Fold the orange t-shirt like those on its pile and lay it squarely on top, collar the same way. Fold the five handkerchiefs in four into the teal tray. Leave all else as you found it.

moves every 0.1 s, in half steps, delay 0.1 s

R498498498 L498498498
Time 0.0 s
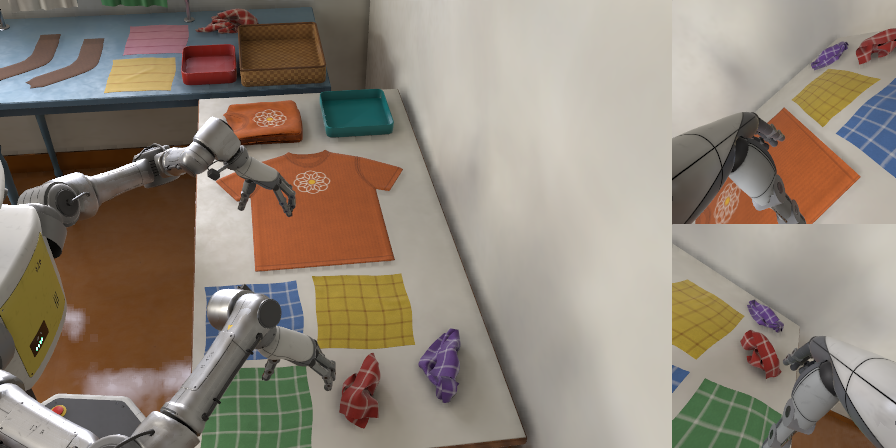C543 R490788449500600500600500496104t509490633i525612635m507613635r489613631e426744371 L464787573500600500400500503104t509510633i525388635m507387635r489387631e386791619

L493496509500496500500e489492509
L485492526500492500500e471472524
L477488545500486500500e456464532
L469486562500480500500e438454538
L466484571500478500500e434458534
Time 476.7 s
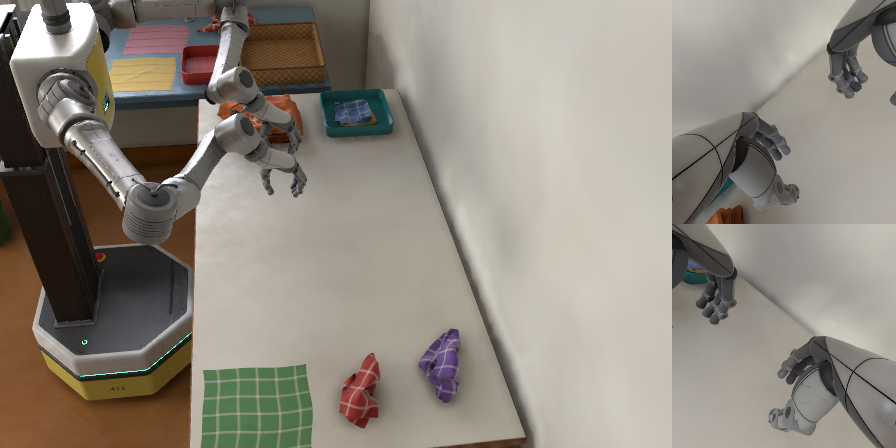C543 R473793600499600500598500519045t514520634i525581635m506581635r489582632e410739514 L469793643500600501400500502044t514480634i525419635m506419635r489418631e429722730

hold
L496498500
hold
hold
R499498504 L499500504
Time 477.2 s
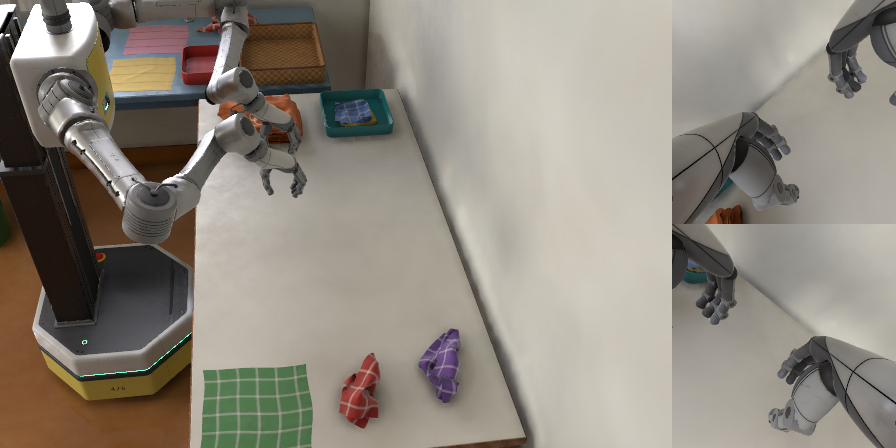C543 R473793600499600500598501518045t514520634i525581635m506581635r489582632e410739514 L469793643500600500400500502044t514480634i525419635m506419635r489418631e429723730

hold
hold
hold
B500499500
B499495500
B498488500
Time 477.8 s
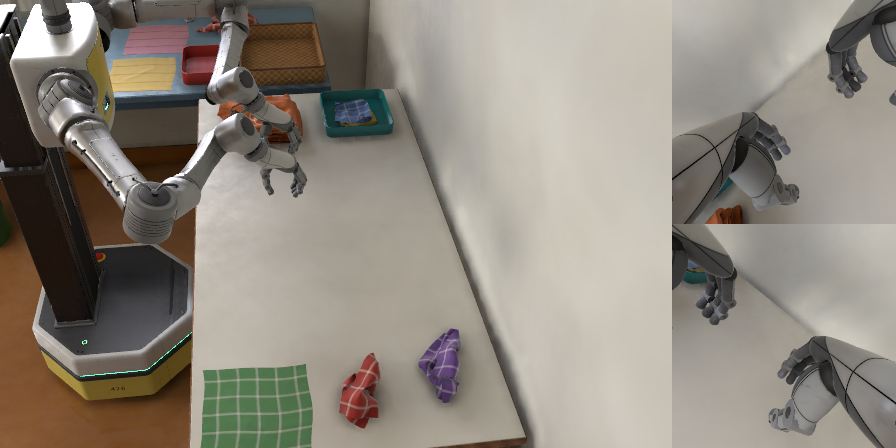C543 R473793600499600500598501518045t514520634i525581635m506581635r489582632e410739514 L469793643500600500400500502044t514480634i525419635m506419635r489418631e429723729

B497482500
B496476500
B495470500
B494464501
B493459501
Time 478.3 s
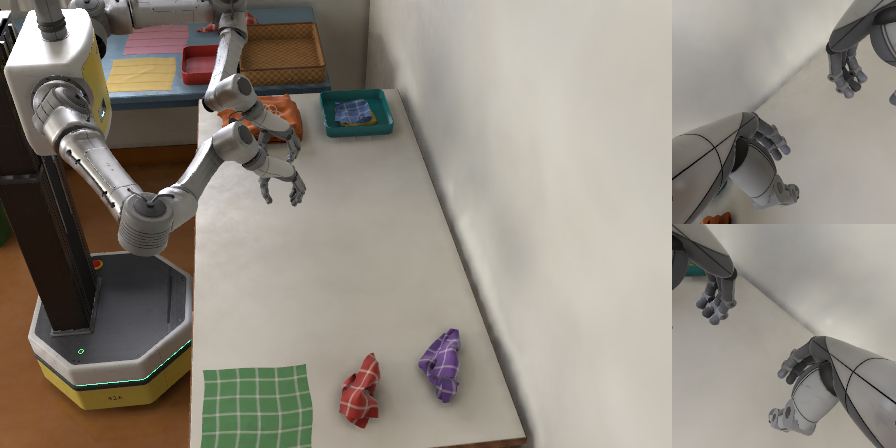C543 R473793589499600500598501518045t514520634i525581635m506581635r489582632e410739503 L469793632500600500400500502044t514480634i525419635m506419635r489418631e429723719

B493454500
B492450500
R498498498 B491446501
B491442501
B490438500
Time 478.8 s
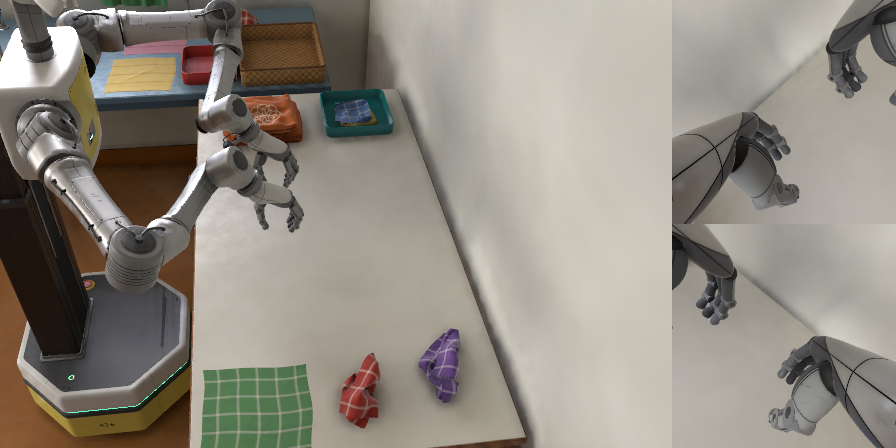C543 R472793563499600500598501519045t514520634i525581635m506581635r489582632e409739477 L468793606500600500400500502044t514480634i525419635m506419635r489418631e428723693

L498498500 B489436500
B489434500
B489432500
B489431501
B489431501
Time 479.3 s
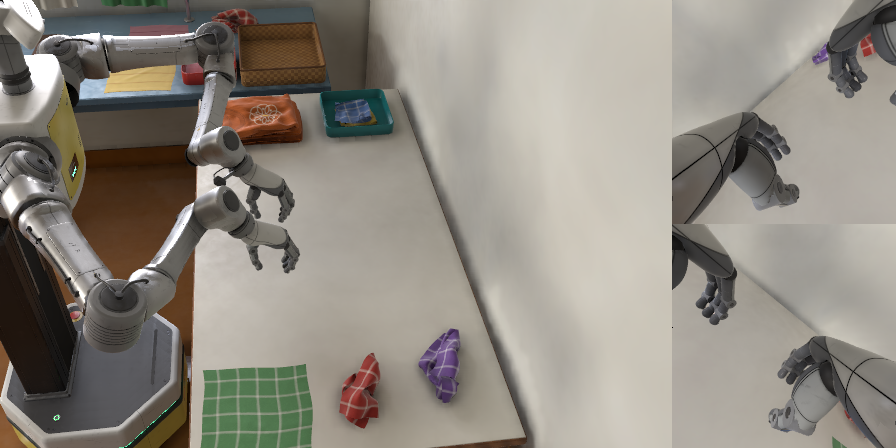C543 R471793527499600500598501519045t514520634i525581635m506581635r489582632e408739441 L467793570500600500400500502044t514480634i525419635m506419635r489418631e427723657

B489431500
B489432500
B489433501
B489434501
B490437500
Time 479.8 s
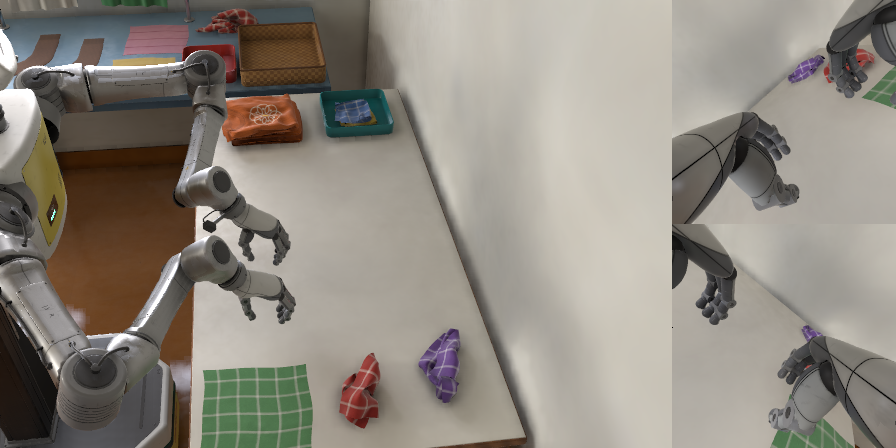C543 R470793490499600500598501519045t514520634i525581635m506581635r489582632e408739404 L466793532500600500400500502044t514480634i525419635m506419635r489418631e425723620

B490440500
B491443501
B491448501
B492452500
B493456500
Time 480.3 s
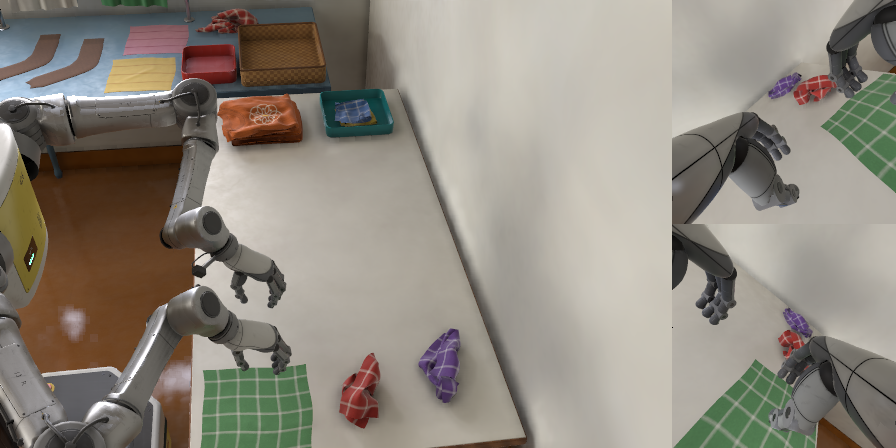C543 R470793457499600500598501519045t514520634i525581635m506581635r489582632e407739371 L465793500500600500400500501044t514480634i525419635m506419635r489418631e424723587

B494461500
B495467500
B495472500
B496478501
B498485501
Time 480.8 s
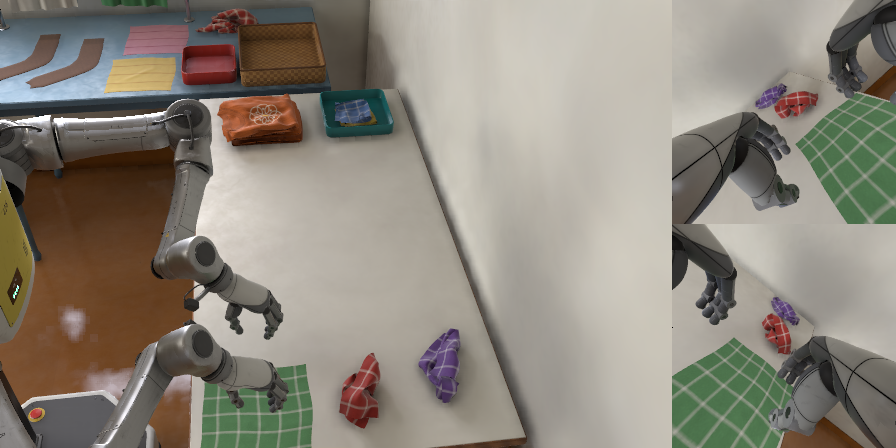C543 R469793437499600500598501519045t514520634i525581635m506581635r489582632e407739351 L465793479500600500400500502044t514480634i525419635m506419635r489418631e424723567

B499491500
hold
hold
hold
hold
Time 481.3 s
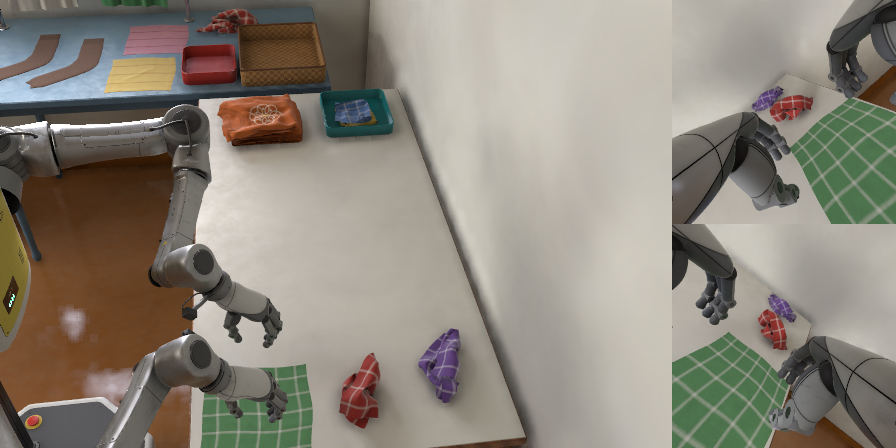C543 R469793433499600500598501519045t514520634i525581635m506581635r489582632e407739346 L465793475500600500400500501044t514480634i525419635m506419635r489418631e424723562

hold
R497510494t500501500i500499500m500499500r500499500 L497510492t500499500i500499500r500501500
R495524489500502500500t500505500i500498500 L498524486i500501500m500501500
R494536485t500501500i500499500 L498536482
R494544483500502500500 L497544478
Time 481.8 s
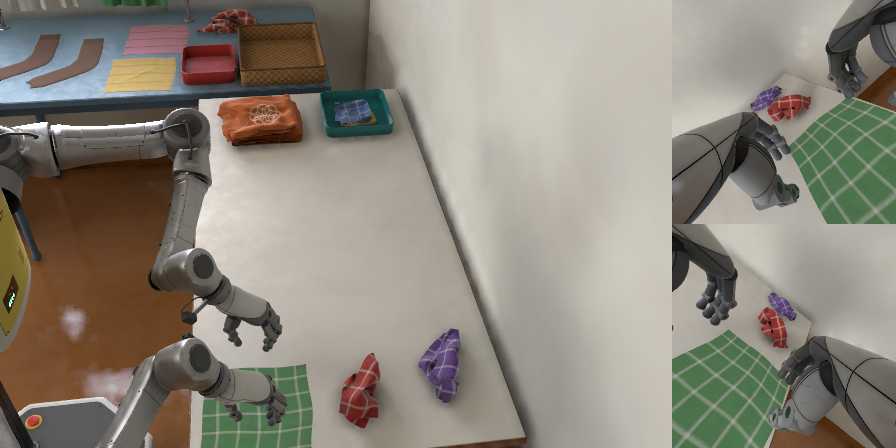C543 R469797431499600500598501519042t514522634i525580635m506581635r489581632e405741345 L465797473499600500400499501043t514479634i525419635m506419635r489419631e424727559

R494550485 L498550480
R497552488500504498500 L499552488500498500500e501534478
R497552494 L497552494
R498550498 L496550499
R498542498 L498542502498500498500
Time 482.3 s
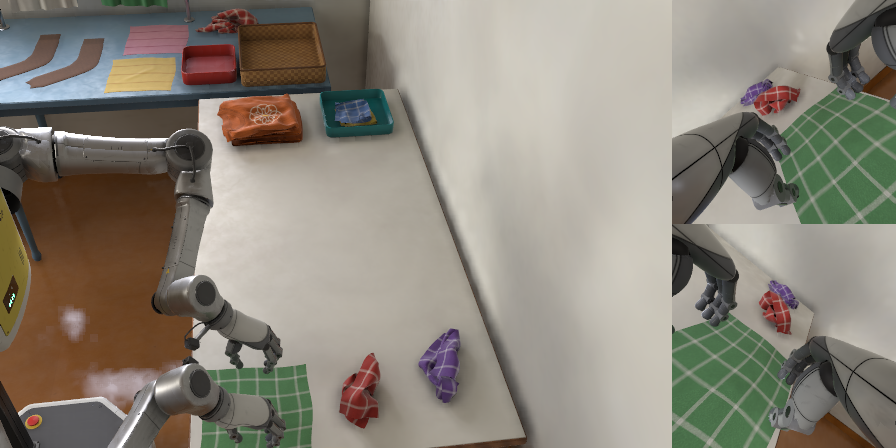C543 R468810427499600500599501517043t514521634i525580635m506580635r489581632e402748345 L465810469499600501400499501043t514479634i525420635m506420635r489419631e425734554

R498532500 L498532500
R496516502 L498516500
hold
R498498500
hold
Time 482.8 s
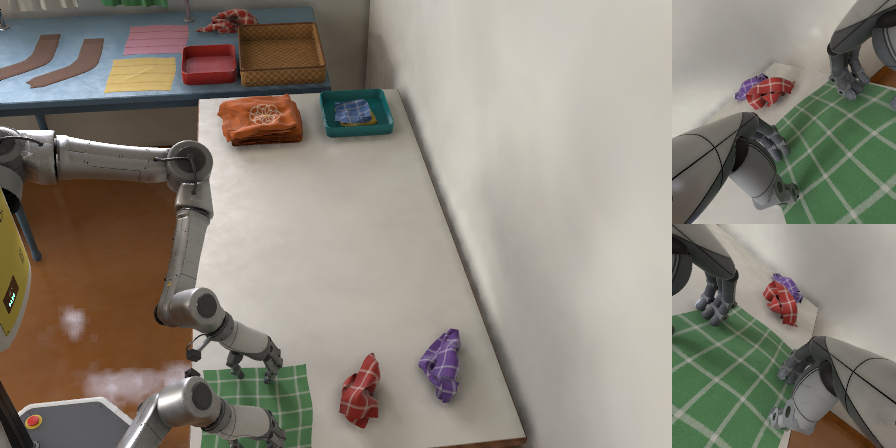C543 R468817427500600500599500517043t514521634i525580635m506580635r489581632e401753345 L465817469500600500400500501043t514479634i525420635m506420635r489419631e424740554

hold
hold
L498498502
L500498502
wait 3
R498500502
R498502502 L498502502
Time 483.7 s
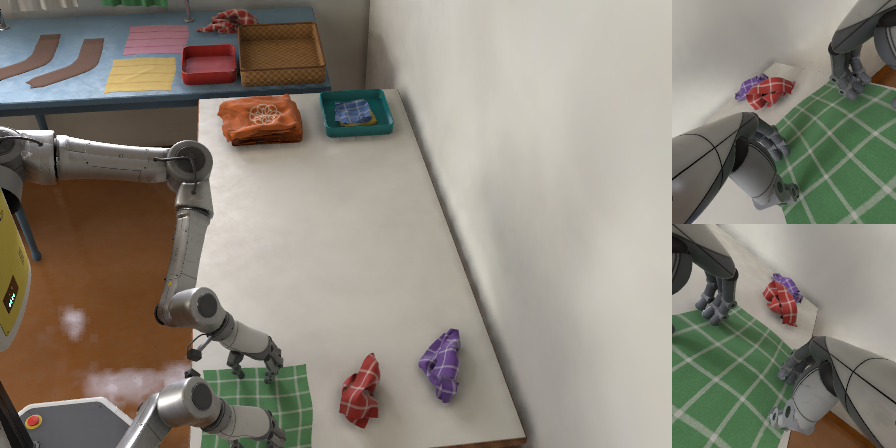C543 R468817427500600500599500517043t514521634i525580635m506580635r489581632e401753345 L465817469500600500400500501043t514479634i525420635m506420635r489419631e424740554

R498504500 L498506502
R498506500 L498506502
R498508502 L496506502
R496510502 Li500499501
hold
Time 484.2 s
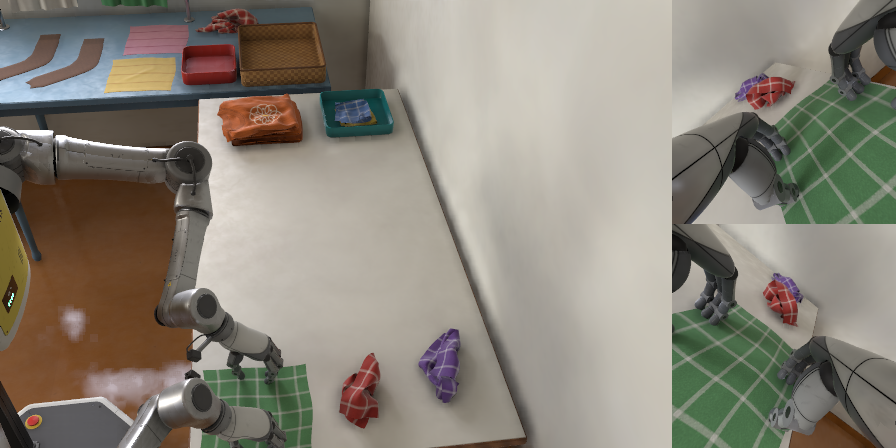C543 R468818427500600500599500517043t514521634i525580635m506580635r489581632e400754345 L465818469500600500400500501042t514478634i525420635m506420635r489419631e424741554

Lt500501500
Ri500501501
Lt500501500
hold
Rt500503500i500498500m500497500r500496500 Lt500497500i500504500m500503500r500504500
R498508500t501504500i500495500m500495500r500494500 Lt501495500i500506500m500505500r500505500
R498506500 Lr500505500
Rt501504500i500495500m500495500r500494500 Lt501495500i500506500m500505500r500505500
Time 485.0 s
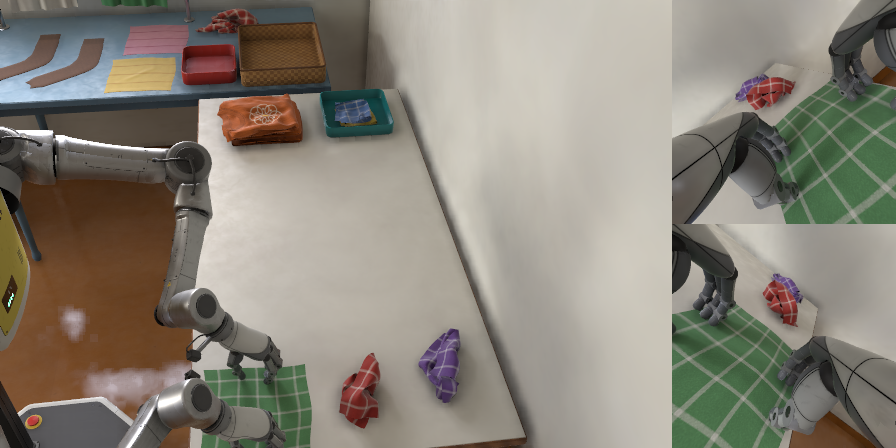C543 R468818427500600500599500517039t514522634i525578635m506577635r489576632e400754345 L465818469500600500400500501037t514476634i525423636m506423635r489423631e424741554

Rt501504500i500495500m500495500r500494500 Lt501496500i500506500m500505500r500505500
R494504501i500495500m500495500r500494500 L496504502t501496500i500506500r500505500
Rt501504500i500495500m500495500r500494500 Lt501496500i500507500m500505500r500505500
Rt501504500i500494500m500495500r500494500 Lt501496500i500507499m500505500r500505500
Ri500494500m500495500r500494500 L496506500t501496500i499507499m500505500r500505500
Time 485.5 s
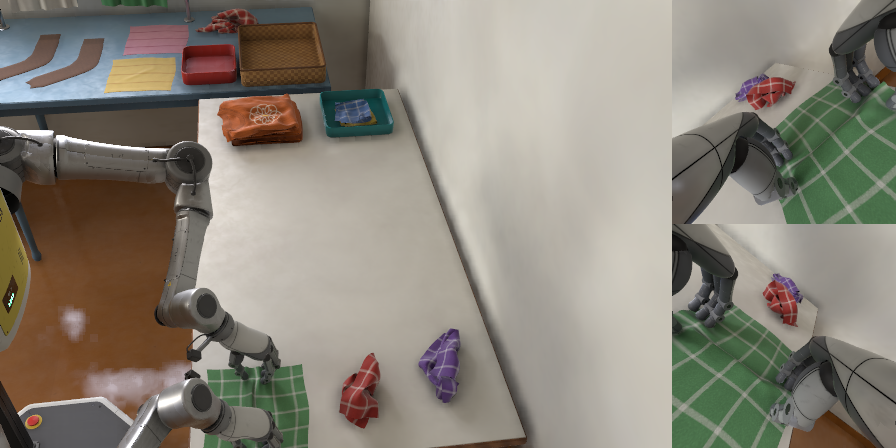C543 R468818427500600500599500517028t515527634i525572636m506569635r489568632e400754345 L465818469500600500400500501024t515471634i525430636m506430635r489431631e424741554

Rt501504500i500494500m500495500r500494500 Lt501496500i499506500m500505500r500505500
R498506500t501504500i500494500m500495500r500494500 L498504502t501496500i500505500m500504500r500505500
R498506500i500494500m500495500r500494500 Lt501495500i500505500m500504500r500505500
Rt501504500i500494499m500495500r500494500 L498506502t501495500i500506500m500505500r500506500
Rt501504500i499493499m500495500r500494499 Lt501495500i500505500r500506500
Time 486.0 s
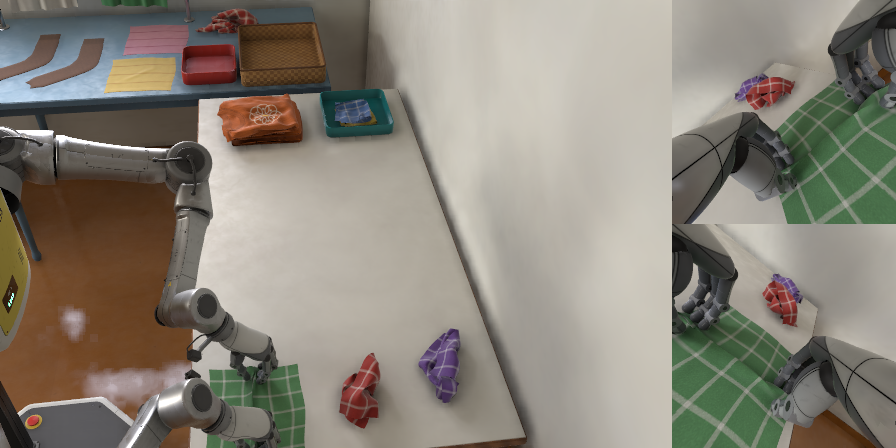C543 R469818427500600500599499517014t516532634i525564636m506562635r489558632e400754345 L465818469500600500400500501012t516466634i525438636m506437635r489439632e424741554

Rt501504500i499494500m500495500r500494499 Lt501494500i500506500m500505500r500506500
Rt501504500m500495500 Lt501495500i500506500m500505500r500506500
Rt501505500i500495500m500495500 Lt501494500i500506499m500505500r500505500
Rt501504500i500494499m500495500 Lt501493500i499506499m500505500
Rt501504500i500494499m500496500 Lt501492500m500505500
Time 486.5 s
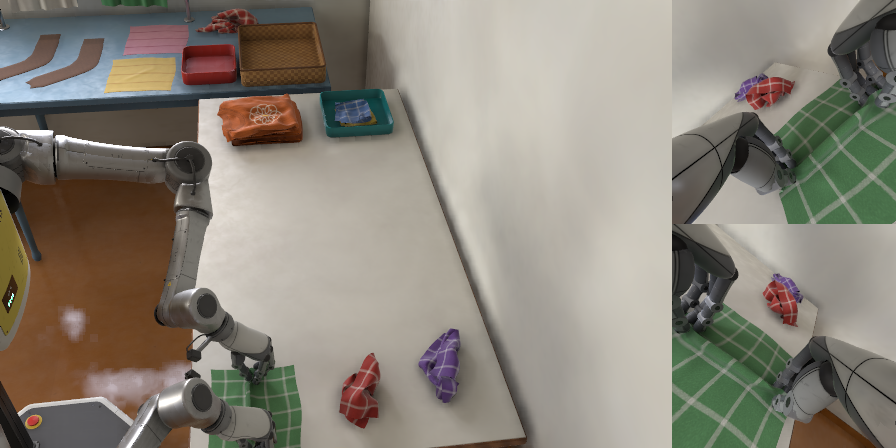C543 R468818427500600500599500517001t516538634i525556636m506554635r489552631e400754345 L465818469500600500400500501000t516461635i526446636m506444636r489447632e424741554

Rt501505500 Lt501493498m500502499
Rt500502500i500498500m500499500 Lt502487496i499506498m500505498
Rt501507498i499496499m500498499 Lt502484495i498507497m500506497
Rt501512497i498494498m500496498 L498506502t502484496
Rt501512497 Lt502485496
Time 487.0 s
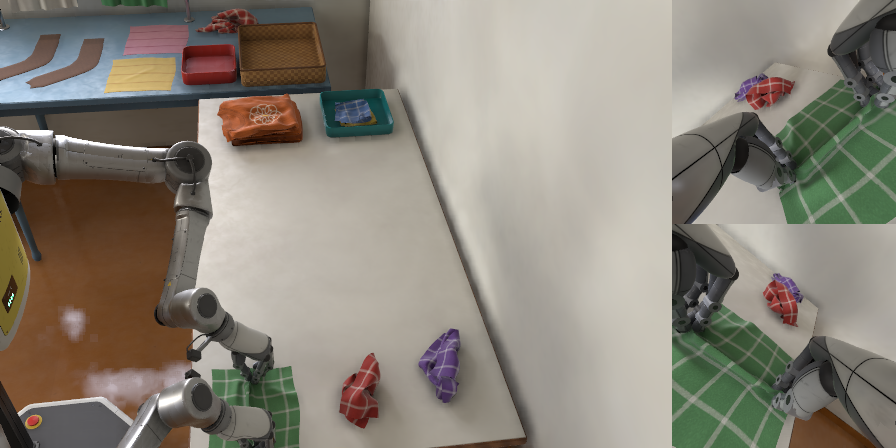C543 R468818427500600500599500517000t516538635i525553636m506552636r489551631e401754346 L465818469500600500400500501000t517460636i525447635m507446636r489448632e424741554

Rt501511497 Lt502485495m499505498
R498504500t501511497 Lt502486495
Rt501511497 Lt502486495
R498506500t501511496 L499506504t502485496
Rt501511496 Lt502485496
Rt501511497i499494498 Lt502485496
Rt501511497 Lt502486496
Rt501511497 Lt502486496
Rt501511497 Lt502486496
Rt501511497 L499508504t502486496
Rt501511497 Lt502486496
Rt501511497 Lt502486496
Rt501511497 L499506504t502486496
Rt501511497 Lt502486496
Rt501511497 Lt502486495
Rt501511497 Lt502486495
Rt501511497 Lt502486496
Rt501511497 Lt502485496
Rt501511497 Lt502485496
Rt502517494i497491496m499494497 Lt502480493i497511496m500506497
Rt503525490i496487494m499492496 Lt503472489i496515494m499509496
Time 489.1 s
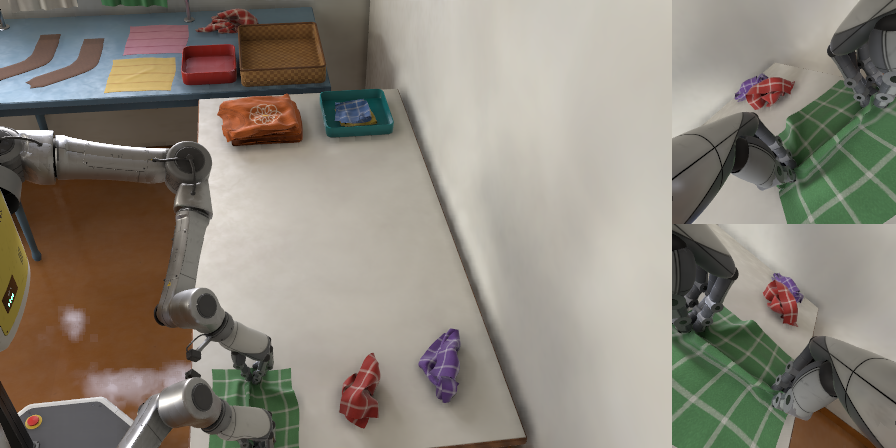C543 R468818427500600500599500517000t516538635i525553635m507552636r489551631e401754346 L465818469500600500400500501000t517459636i525446636m506446636r489448632e424741554

Rt503526490 Lt503472488i496516493
Rt503525490 Lt504471488
R496502500t503525490 L499502504t504471488
R496494500t503525490 L499494504t503472489
R498486498t503525490 L499486504t503473489
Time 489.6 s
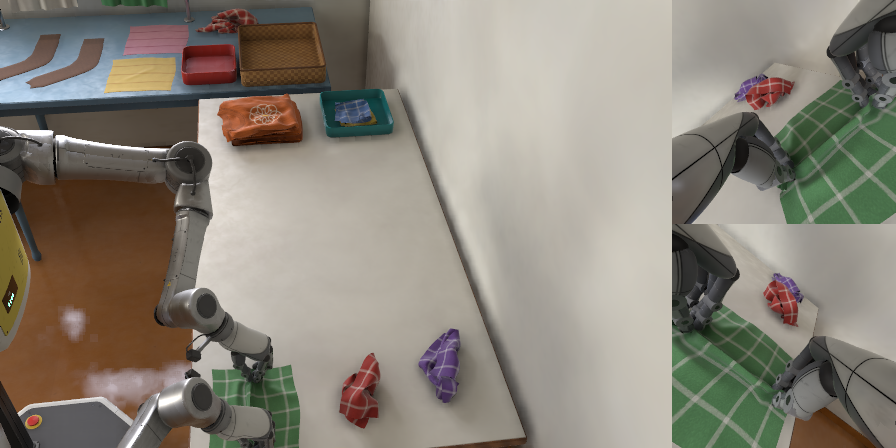C543 R468818427500600500599500517000t517539634i525553635m507552636r489551631e401754345 L465817469499600500400499501000t517458635i521444636m505448636r489448632e424741554

R498478498t503525490 L499480504t503473489
R498476500t503525491 L499476504t503473489
R498476500t503525491 L499476504t503473489
R498478498t503525491 L499478504t503473489
R498478498t503524491 L499480504t503473489
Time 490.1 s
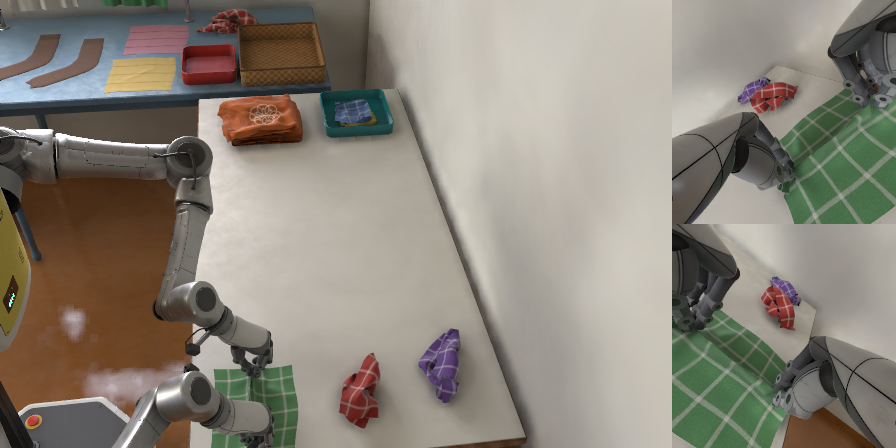C543 R468813427500600500599500517000t517540635i525554636m507553636r489551631e401751345 L465812469500600500400500501000t517458635i521444636m505448636r489448632e424738555

R500476500t503524490 L498478502t503473489
R500476500t503524490i496485494 L499478504t503473489
R498482498t503524490 L499482504t503473489e502482502
Rt503524490 Lt503473489e502486500
Rt503525490 Lt503473489
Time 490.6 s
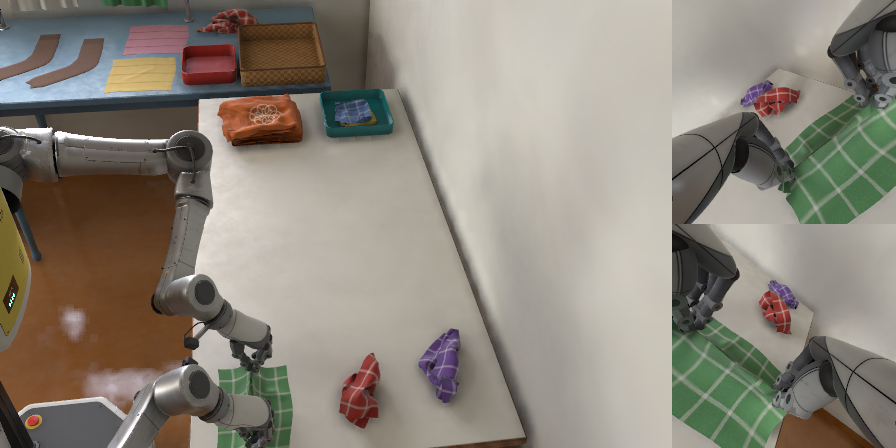C543 R468808427500600500599500517000t517540635i525553635m507553636r489551631e401748344 L465808469500600500400500501000t517458635i521444636m505448636r489448632e425734555

Rt503525490 Lt503473489
Rt503525490 Lt503473489
R498488500t503525490 L499488504t503473489
R498472500t503525490 L499474504t503473489
R500458500t503525490 L499458504t503473489
R500446500t503525490 L499446504t503473489
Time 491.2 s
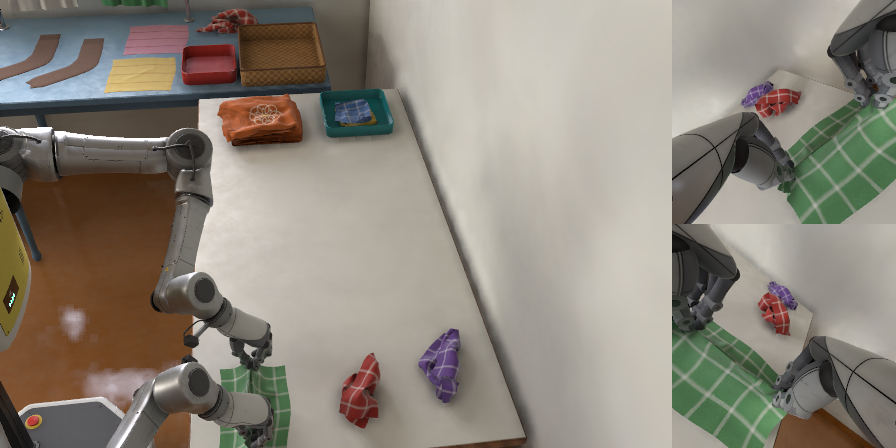C543 R468806427500600500599500517000t517540635i525553635m507553636r489551631e402747344 L465805469500600500400500501000t517458635i521444636m505448636r489448632e425733555

R498444500t503525490e507460495 L499446506t503473489
R498448500t503525490 L499452508502500500500t503473489
R497458510t503525490 L498460516t503473489
R497464523t503525490 L495466529t503473489
R497470539498498500500t503525490 L495472545500498500500t503473489e492474537
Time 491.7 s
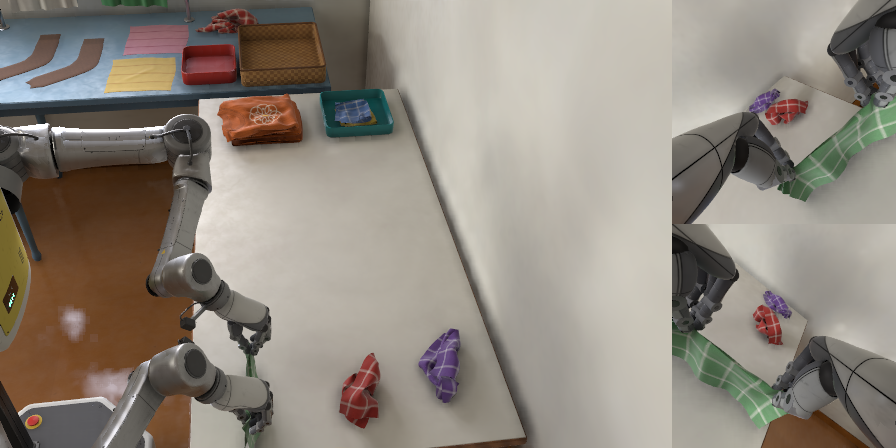C543 R468793428500600500599500517000t517540635i525553635m507553636r489551631e404739343 L465793470500600500400500501000t517458635i521444636m505448636r489448632e425725558

R495474555t503525490 L493476561t503473489
R495482561500498500500t503525490 L492482565500498500500t503473489
R495488559500498500500t503525490 L492490563t503473489
R495494555t503525490 L493496559502498502500t503473489
R492498553498498500500t503525490 L493498557t503473489
